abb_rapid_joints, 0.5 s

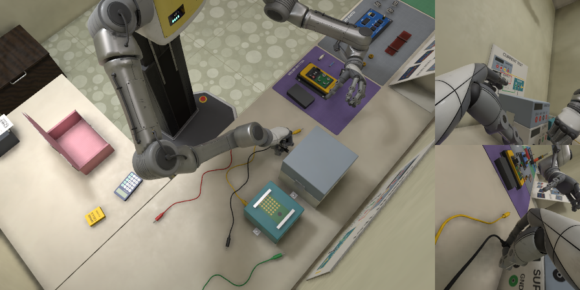R joints 50 43 -97 97 0 -23 31, 584 -70 34, 45 -6 -89, 14 99 0, 0, tips 19 44 122, 18 67 123, 7 49 68, -11 47 60. L joints 27 19 5 61 117 -76 -50, 652 156 166, -10 -95 -30, -68 29 -67, 104, tips 9 10 133, 25 -112 135, 6 -113 135, -11 -113 131. Torso joints 865. Camera 758 -590 1234, -30 30 -91, 81 59 -7
T_ROB_R: MoveAbsJ [50.4,43.3,-96.6,96.8,0.0,-23.1,30.7], vmax, fine, tool0;
T_ROB_R: g_MoveTo 0.0;
T_ROB_R: Set_thumb [18.6,44.0,122.0];
T_ROB_R: Set_index [18.2,66.9,123.5];
T_ROB_R: Set_middle [7.0,48.8,67.5];
T_ROB_R: Set_ring [-11.0,46.9,60.2];
T_ROB_L: MoveAbsJ [26.5,19.4,4.7,60.9,116.8,-76.5,-50.2], vmax, fine, tool0;
T_ROB_L: g_MoveTo 103.7;
T_ROB_L: Set_thumb [8.8,9.9,133.1];
T_ROB_L: Set_index [24.9,-112.4,134.9];
T_ROB_L: Set_middle [6.5,-112.6,135.3];
T_ROB_L: Set_ring [-11.4,-113.2,131.3];
Set_torso [864.9];

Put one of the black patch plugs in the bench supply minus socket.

T_ROB_R: MoveAbsJ [50.4,42.9,-96.4,96.2,0.1,-23.1,30.6], vmax, fine, tool0;
T_ROB_R: g_MoveTo 0.1;
T_ROB_R: Set_thumb [18.6,54.1,117.1];
T_ROB_R: Set_index [20.2,55.9,118.5];
T_ROB_R: Set_middle [7.1,49.0,67.6];
T_ROB_R: Set_ring [-11.0,46.3,60.1];
T_ROB_L: MoveAbsJ [26.5,19.4,4.7,60.8,116.8,-76.5,-50.2], vmax, fine, tool0;
T_ROB_L: Set_middle [6.5,-112.5,135.3];
